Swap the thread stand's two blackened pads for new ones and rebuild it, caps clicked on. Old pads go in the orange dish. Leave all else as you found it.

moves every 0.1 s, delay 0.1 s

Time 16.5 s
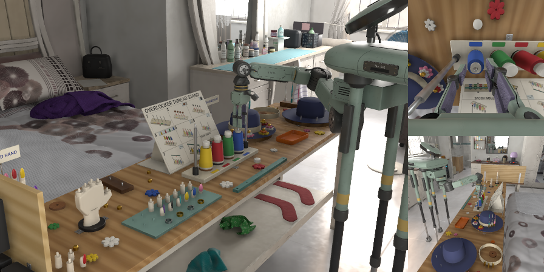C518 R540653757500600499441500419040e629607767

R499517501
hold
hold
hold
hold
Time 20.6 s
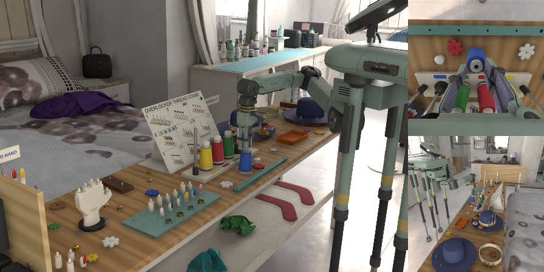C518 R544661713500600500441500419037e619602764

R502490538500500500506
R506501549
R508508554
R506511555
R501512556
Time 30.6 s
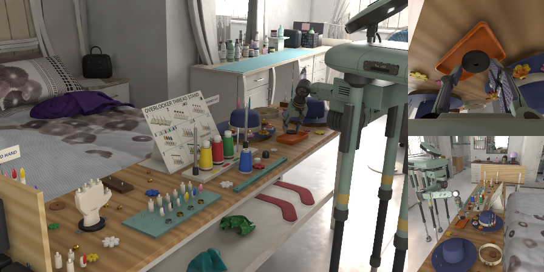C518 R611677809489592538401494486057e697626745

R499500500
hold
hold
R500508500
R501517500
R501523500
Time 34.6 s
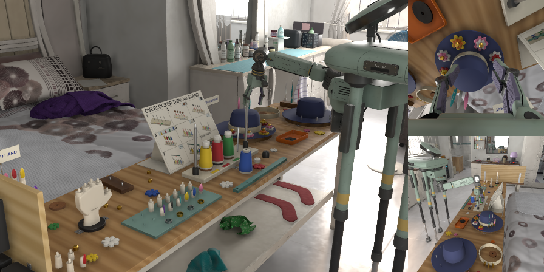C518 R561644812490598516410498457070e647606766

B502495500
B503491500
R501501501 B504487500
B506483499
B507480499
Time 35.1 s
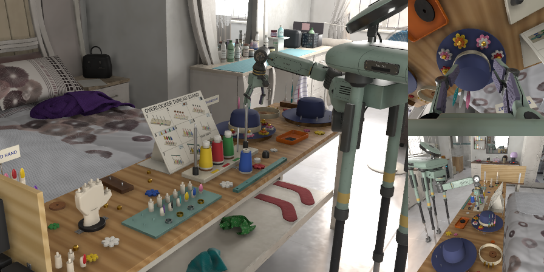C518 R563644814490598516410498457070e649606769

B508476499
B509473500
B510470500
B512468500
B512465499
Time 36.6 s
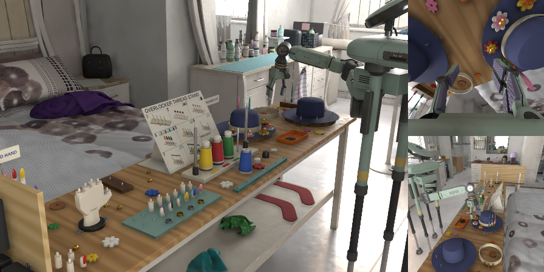C518 R599644864490598516409498458070e684606818

B517453499
B516453499
B515455499
B515456499
B515459499
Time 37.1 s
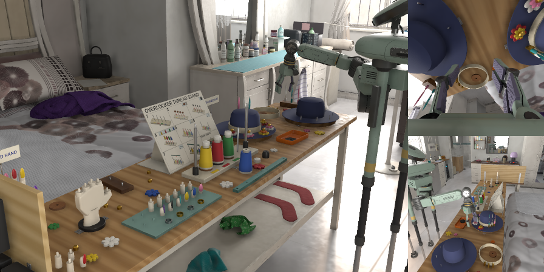C518 R614644886490598516409498459070e699606839

B514460499
B514461499
B513464499
B512467500
B510470500
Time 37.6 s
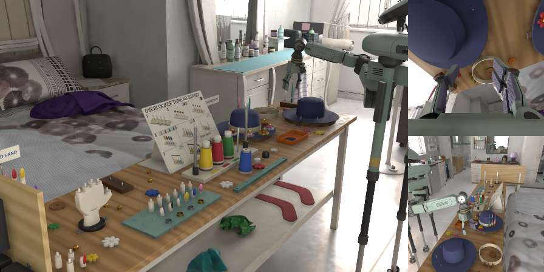C518 R627644904490598516409498459070e712606857

B509472500
B508475499
B508479499
B506483499
B505487500
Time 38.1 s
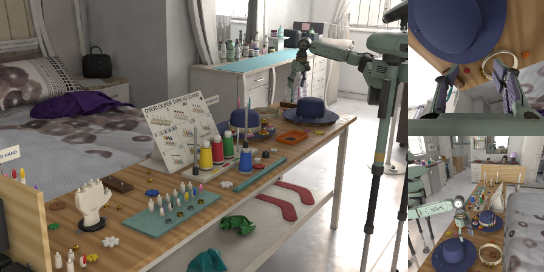C518 R636644917490598516409498459070e722606870

B503490500
B502494500
hold
hold
hold
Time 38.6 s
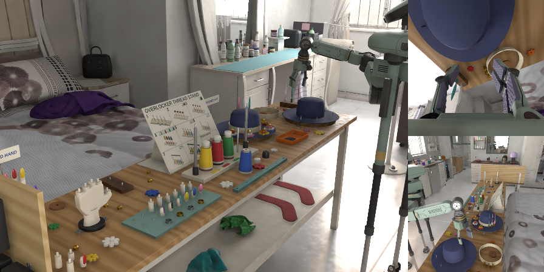C518 R639644920490598516409498459070e724606872

hold
hold
R492505502500499500500
R483512504501498501500
R472521506502495501500
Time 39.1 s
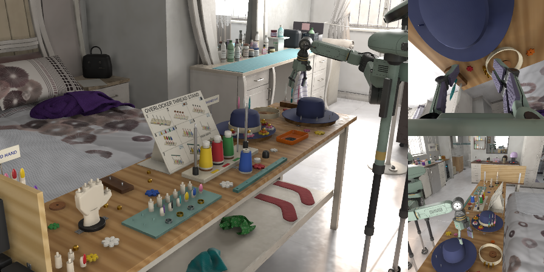C518 R636645920490598516409498458070e723606872

R465526508503492502500
R460529509504490503500
R457531510505488504500
R456531510506487505500
R456531510506486506500
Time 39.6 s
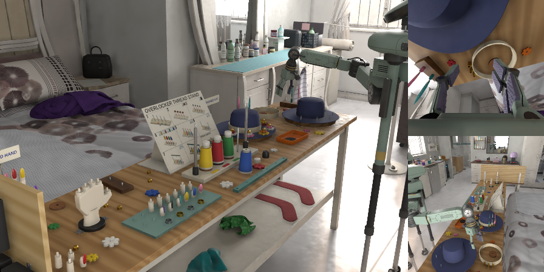C518 R618659924483597519417497444070e710613875

R457530510505487506500
R458530510505487505500
R459530509504489505500
R462530509504490505500
R471524507
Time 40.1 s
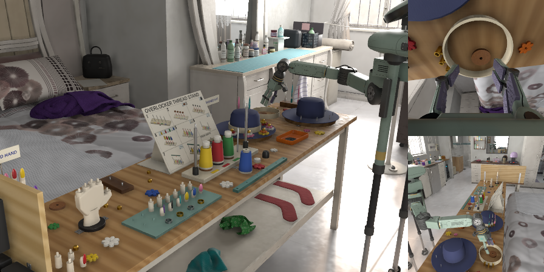C518 R596675929471593521432495427070e695624874

R481517505502497502500
R490509502
hold
hold
hold
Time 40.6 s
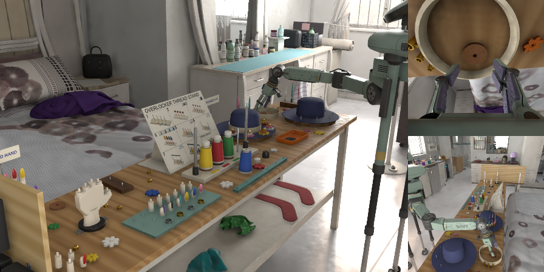C518 R589681931467592522435495424070e687628873

R500507501500500500496
R500514501
R500518500
R500516500
R501511500
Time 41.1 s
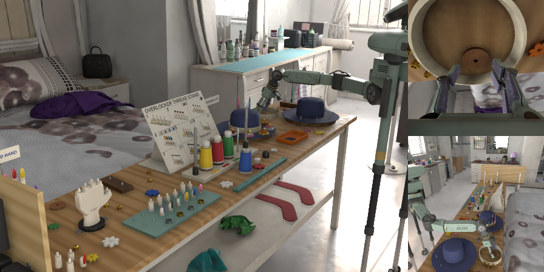C518 R589687931467592522435495424066e687631872

hold
R500501500
hold
R499500500500500500487
R500500500
hold
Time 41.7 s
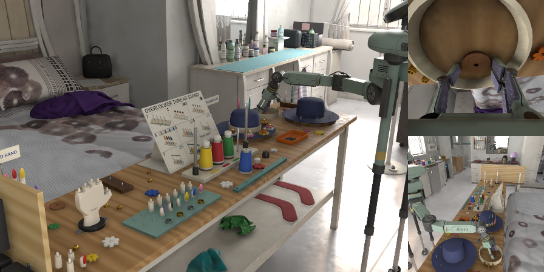C518 R589689931467592522435495424065e687632872

hold
hold
hold
R500500500500500500496
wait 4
R500496500
R501491499
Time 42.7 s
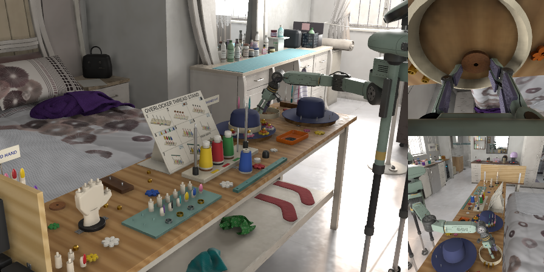C518 R589689931467592522435495424056e687632872

R505478496
R512467491
R520459483500499500500
R527461477
R531462473499499500500e542484504
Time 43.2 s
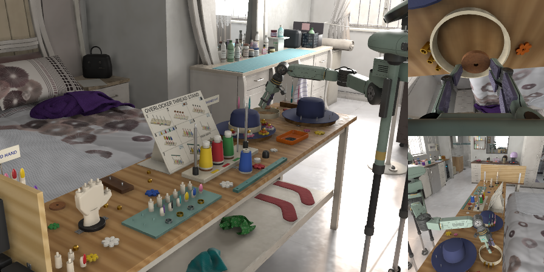C518 R595674926467592522435495424056e695626874

R532466472e538487502
R533468469499498499500
R534469468
R533472466
R532474464499499500500
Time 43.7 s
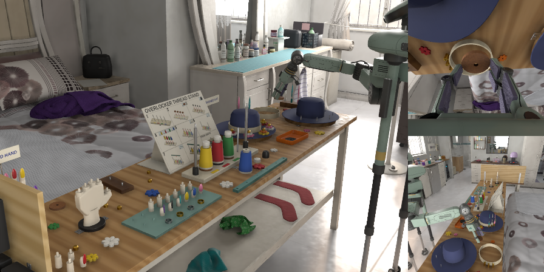C518 R612657911467592522437496423056e716618875

R530477461
R528481458
R526487453499499499500
R525494450499498499500e525499493
R525500450e526501492
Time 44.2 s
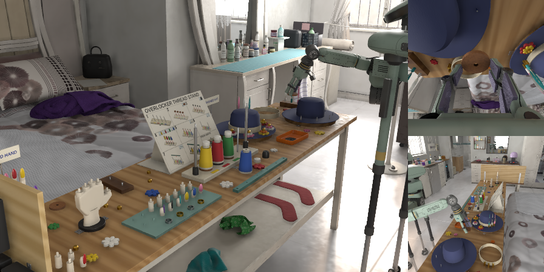C518 R627648889466592522438496422056e734612871

R526504451e527502491
R527507454499499500500
R527508458
R523508466
R516507477
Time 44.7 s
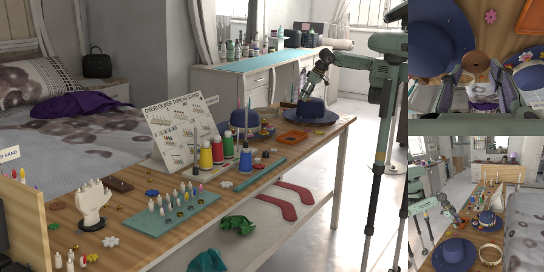C518 R640650866466591521439496421056e748613866

R508504488
R503502496
hold
R500500500
hold
B499502500
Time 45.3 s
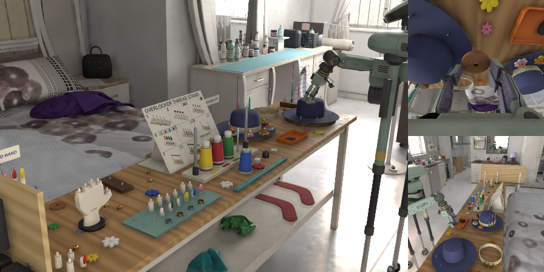C518 R644652862466592520439495421056e752614864

B498505500
B497509500
B496513500
B494516500
B492520500
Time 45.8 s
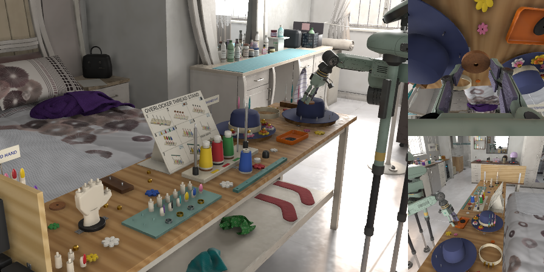C518 R641652858466592520439495421056e750614861

B491523500
B490527500
B490529501
B488533501
B487536500
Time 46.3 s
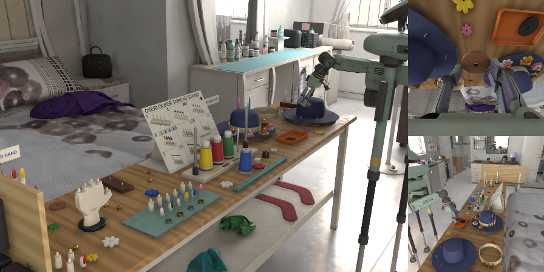C518 R632652845466592520439495421056e740614848

B486537500
B486540500
B485541501
B484543500
B483545500
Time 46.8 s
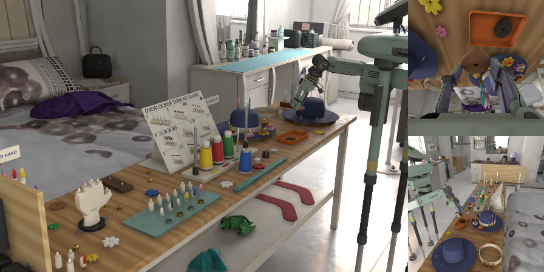C518 R621652829466592520439495421056e730614833

B483547500
B483547501
B483547501
B483547500
B483547500
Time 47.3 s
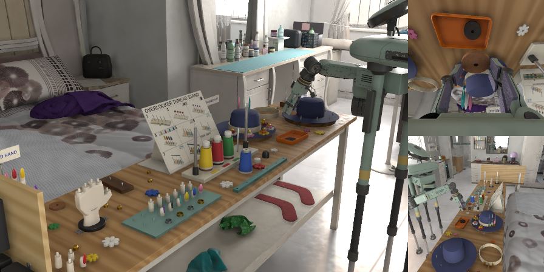C518 R606652807466592520440495421056e716614813

B483547500
B483547501
B483545501
B484543501
B485542500
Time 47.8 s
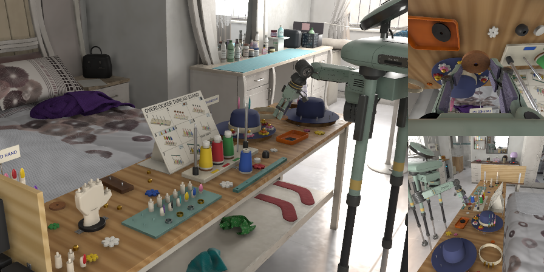C518 R592652786466592520440495420056e701614792

B486541500
B486538500
B487535500
B488533500
B489530500
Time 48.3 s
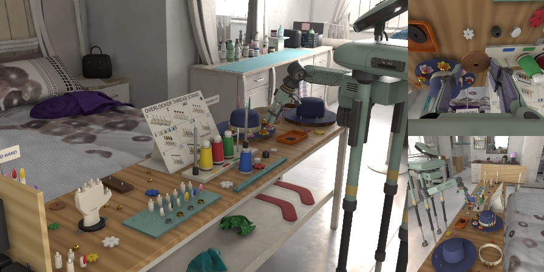C518 R580652769466592520440495420056e689614774

B490527500
B491524500
B493521501
B494517501
B495513500
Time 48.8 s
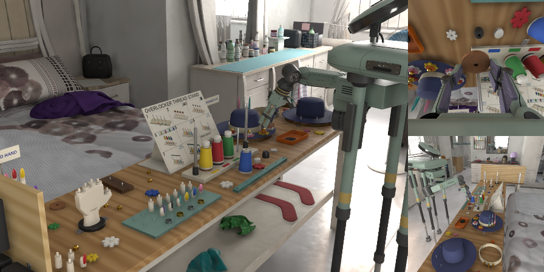C518 R571652757466592520440495420056e679614760

B496509500
B498505500
hold
hold
hold
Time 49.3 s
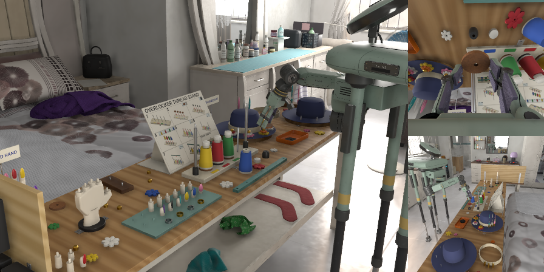C518 R570652755466592520440495420056e678614758

hold
R488499500
R474497500
R459494496
R450493493500499500500
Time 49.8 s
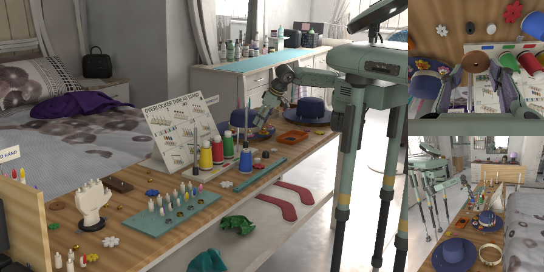C518 R563651755466592520440495420056e673612760

R447495500
R449499511
R460506515
R475511513
R489508507
